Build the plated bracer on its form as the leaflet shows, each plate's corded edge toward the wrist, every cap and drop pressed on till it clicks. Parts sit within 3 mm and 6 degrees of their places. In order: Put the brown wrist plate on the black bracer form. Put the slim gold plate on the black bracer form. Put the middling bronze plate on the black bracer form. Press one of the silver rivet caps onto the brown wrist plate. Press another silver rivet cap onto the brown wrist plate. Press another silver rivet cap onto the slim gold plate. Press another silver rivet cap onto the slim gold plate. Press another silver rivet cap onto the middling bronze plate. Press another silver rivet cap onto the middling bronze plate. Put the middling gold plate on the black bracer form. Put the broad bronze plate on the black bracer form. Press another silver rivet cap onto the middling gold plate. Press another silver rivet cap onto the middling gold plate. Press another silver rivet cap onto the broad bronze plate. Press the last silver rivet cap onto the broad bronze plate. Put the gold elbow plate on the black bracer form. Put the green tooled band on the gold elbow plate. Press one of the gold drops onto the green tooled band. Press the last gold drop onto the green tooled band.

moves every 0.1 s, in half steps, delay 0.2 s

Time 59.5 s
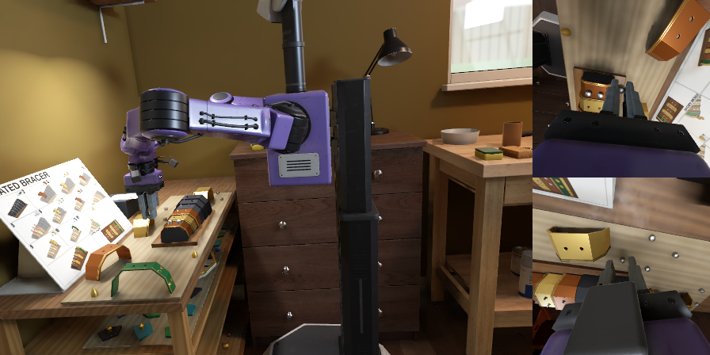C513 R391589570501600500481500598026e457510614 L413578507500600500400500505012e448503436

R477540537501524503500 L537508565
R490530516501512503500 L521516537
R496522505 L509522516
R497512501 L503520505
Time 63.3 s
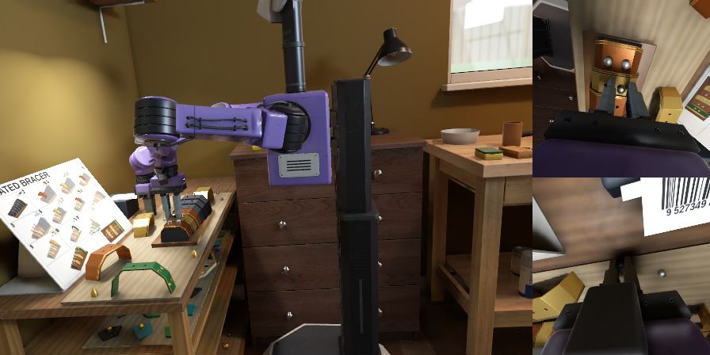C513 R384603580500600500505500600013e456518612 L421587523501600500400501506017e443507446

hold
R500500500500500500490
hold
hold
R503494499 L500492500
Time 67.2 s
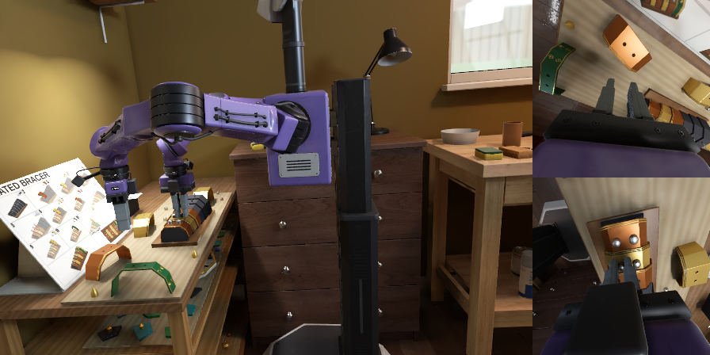C513 R428586523500600500400500506013e455508599 L401576479500600500473500596025e459501422

R500500500
R500498500
hold
hold
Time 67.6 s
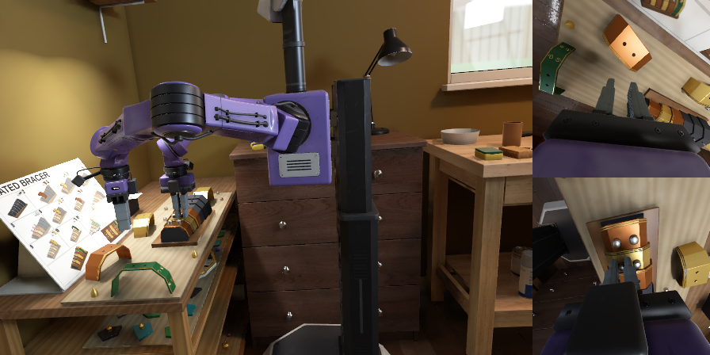C513 R428586523500600500400500506013e455509599 L401576479500600500473500596025e459501422

hold
hold
hold
R499496502
hold
hold
R500500500
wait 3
R500500500500500500510
R500500500500500500505
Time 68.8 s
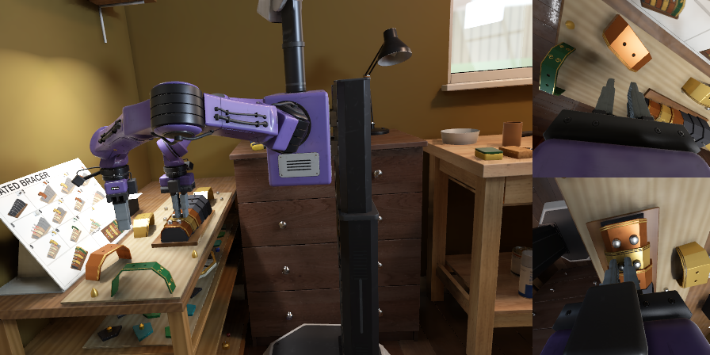C513 R428586523500600500400500506013e455508599 L401576479500600500473500596025e459501422

hold
hold
hold
R501486503 L499496502
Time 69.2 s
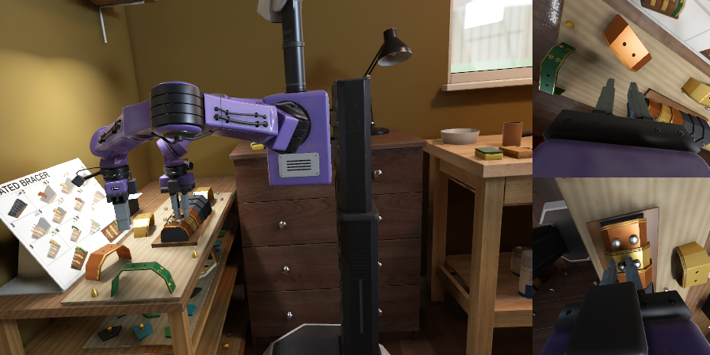C513 R428586523500600500400500506018e455508599 L401576479500600500473500596025e459501422

R501472504 L497494501500496500500
R494454519 L492492499500484500500
R484444537500500500508 L486494497500468500513
R468452570e514482559 L476500496500450500500
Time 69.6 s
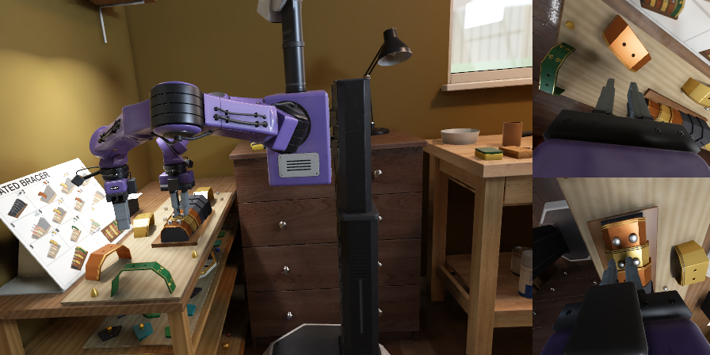C513 R428583524500600500400500506018e455506600 L401576479500600500471500596025e459501422

R456470599e516496577 L470508494500434500513
R446488623e521508589 L464516494498422499500
R440498636e525514590 L460520493498418499513
R438506640 L460522493500418500500
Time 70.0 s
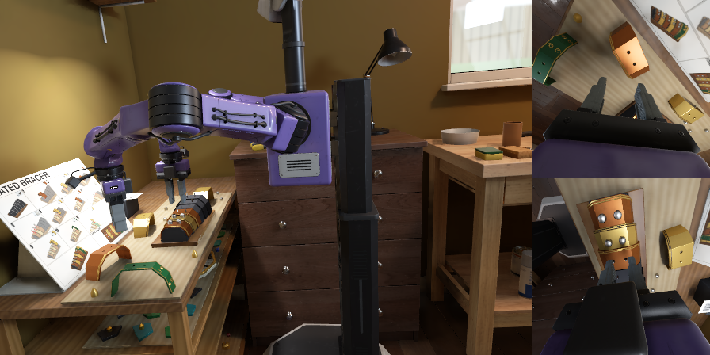C513 R421577537500600500400500506026e457504611 L397576478500600500442500582051e457502424

R438510640 L462522494500420500500
R439520638e529526571 L468524494500432500500
R440530636 L474528496500446500500
R440542636 L484530497500466500500
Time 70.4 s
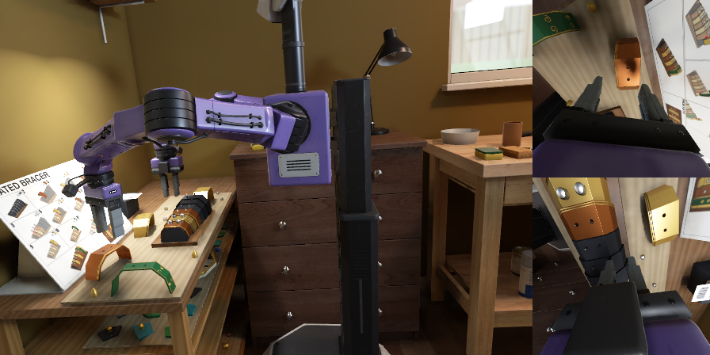C513 R411578559500600500400500506026e462507624 L390580477501600500413501549064e454504427

R442550635 L492530499499480502500
R443554633e518540535 L496524499
R445556627e514548528 L500516500
R452554611
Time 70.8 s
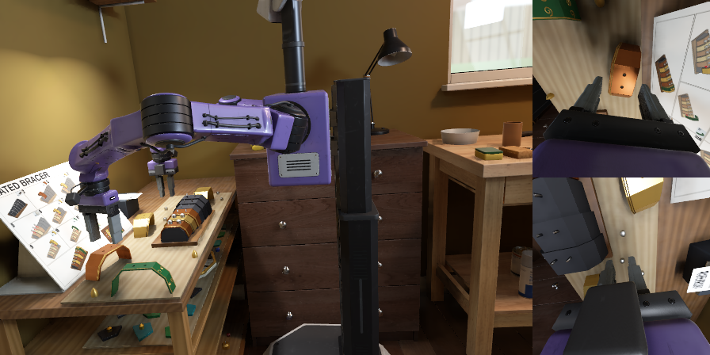C513 R401585580500600500400500506026e465513632 L388585477500600500406500535064e453506428

R461552590
R473548561
R485540533
R494530513
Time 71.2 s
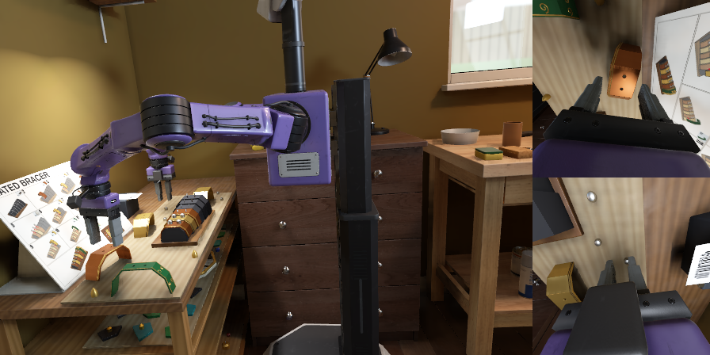C513 R394594596500600500400500506026e466519634 L388586477500600500406500535064e452507428

R499518504
L500500500
hold
R500502500
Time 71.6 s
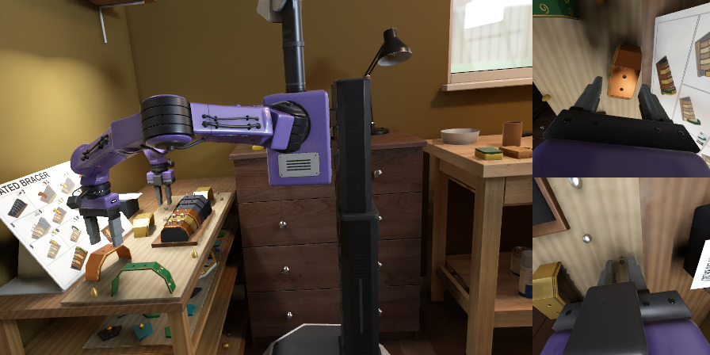C513 R393598597500600500400500506026e466521633 L388586477500600500406500535064e452507428

hold
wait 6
R500512500
R501522498
R501528498
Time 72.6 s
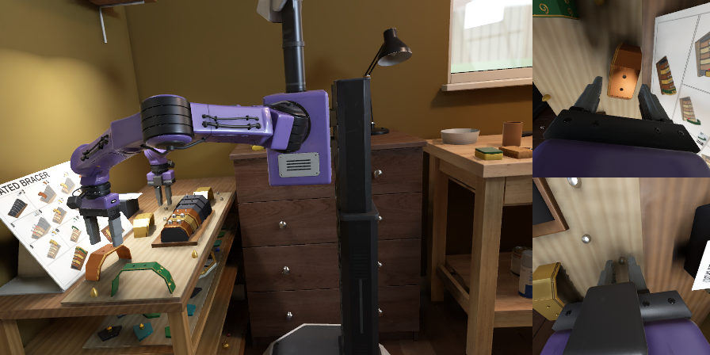C513 R393598597500600500400500506026e466521633 L388586477500600500406500535064e452507428

R500524500
R500516500
R500510500
hold
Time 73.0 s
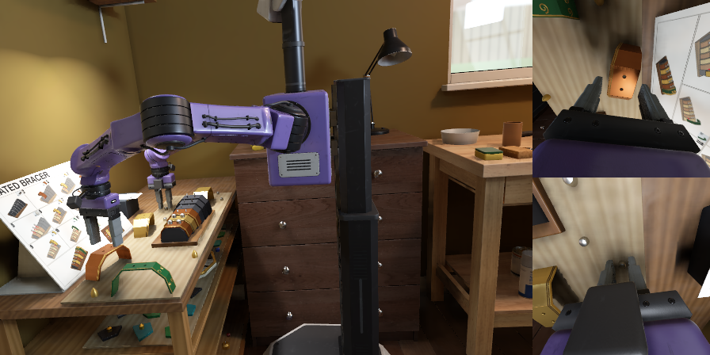C513 R393602597500600500400500506026e465523633 L388586477500600500406500535064e452507428

hold
hold
R500500500500500500483
hold
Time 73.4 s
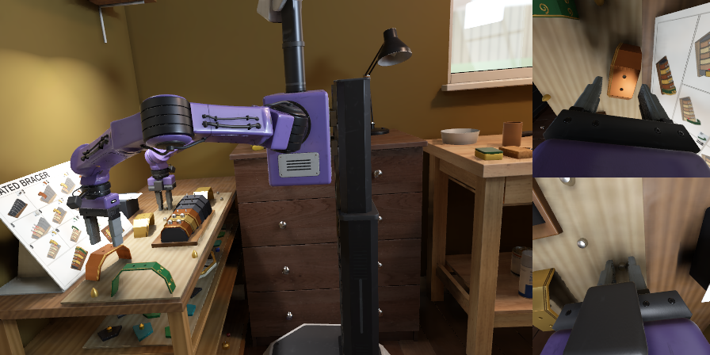C513 R393603597500600500400500506026e465523632 L388586477500600500406500535064e452507428

hold
hold
hold
R500500500500500500490
hold
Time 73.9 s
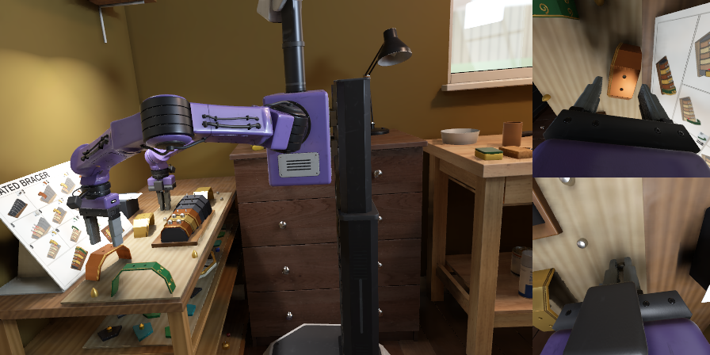C513 R393603597500600500400500506013e465523632 L388586477500600500406500535064e452507428

hold
R500496500
R501490498
R506476487
R515458469e501484504
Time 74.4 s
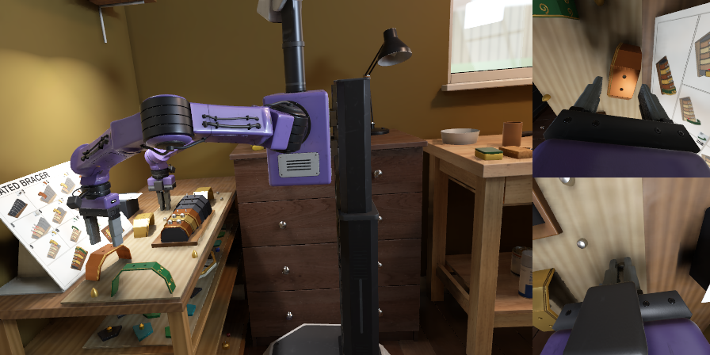C513 R393603597500600500400500506013e465523632 L388586477500600500406500535064e452507428

R525442443
R536434417
R545432397
R551434384e487456477
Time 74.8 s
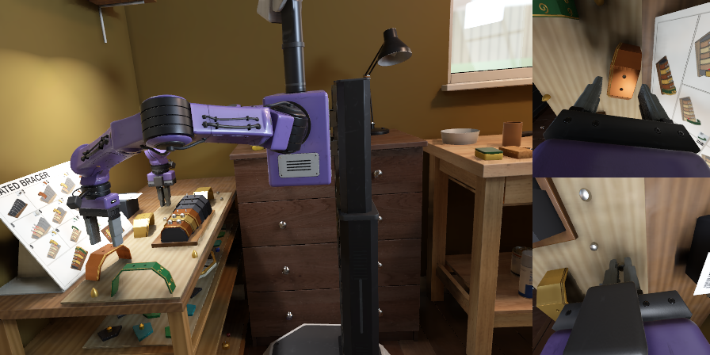C513 R396595590499600500400499506013e465519633 L388586477500600500406500535064e452507428

R553436379e485456470
R554438377e481462462
R555444375
R555454373
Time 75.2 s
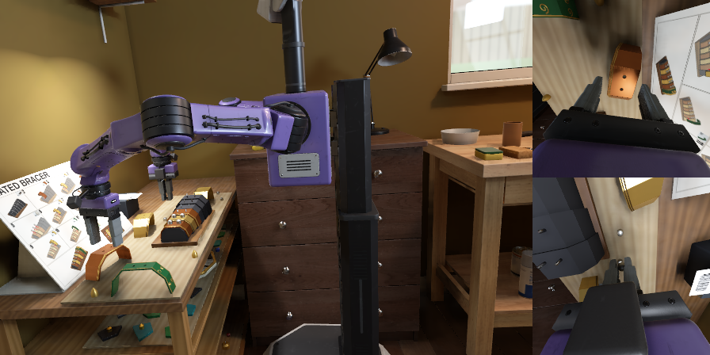C513 R405585571500600500400500506013e463512629 L388586477500600500406500535064e452507428

R558464370
R559472368e475476430
R557480374
R551488386
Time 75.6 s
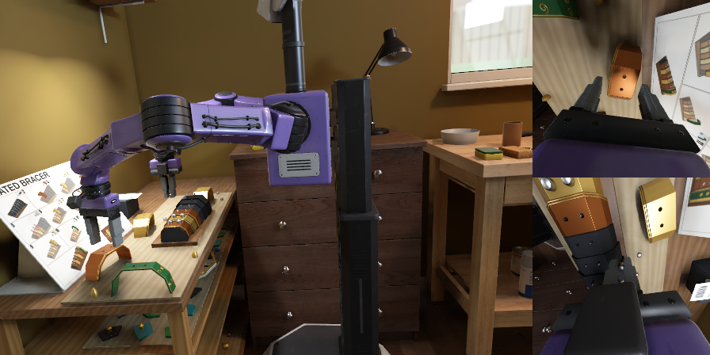C513 R414578551500600501400500506013e460506619 L388586477500600500406500535064e452507428

R539498414
R525508443
R513516468
R504520487
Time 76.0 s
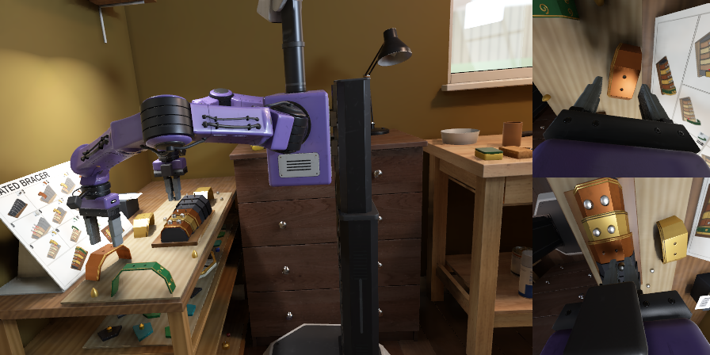C513 R421577535500600501400500506013e457504609 L388586477500600500406500535064e452507428

R501520496
hold
R502508501
hold
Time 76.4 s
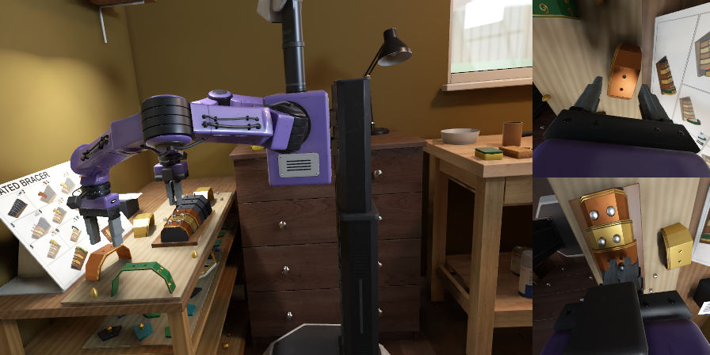C513 R422580534500600500400500506013e457505608 L388586477500600500406500535064e452507428

hold
R500500500
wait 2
R500508500500498500500
R500516500e497516501
R500522500
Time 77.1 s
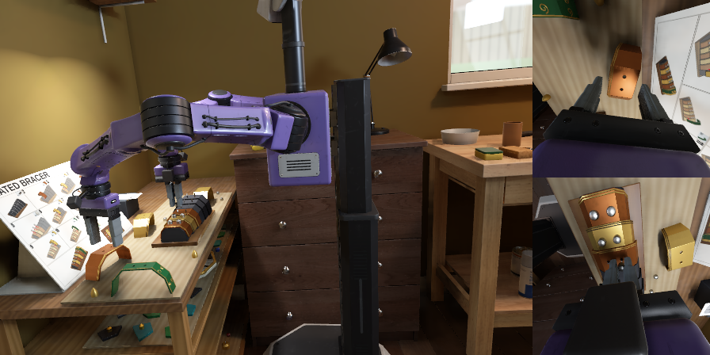C513 R422581534500600500400500506013e456505608 L388586477500600500406500535064e452507428

R500522500
R500524500
R503526499
R500520500
